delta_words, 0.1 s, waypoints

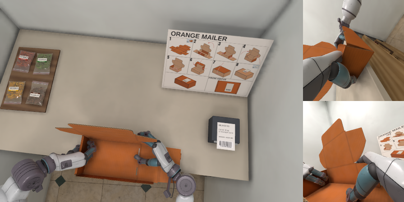R -62 977 100, -87 42 26, 1 -52 86, 66, tips 23 16 150, 30 101 155, 6 103 154. L -303 985 109, 6 77 64, -100 2 6, 7, tips 21 -55 151, 31 -82 153, 6 -84 153. Base. Camera 1895, 0 95 31, 100 0 0

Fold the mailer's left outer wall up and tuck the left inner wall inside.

R left 3 down 10 tipaway 1 tipright 1 open 15t487486498i501501500m500500500 L up 6 tipaway 1 open 2t500500499i500498500m500498500 B500500500
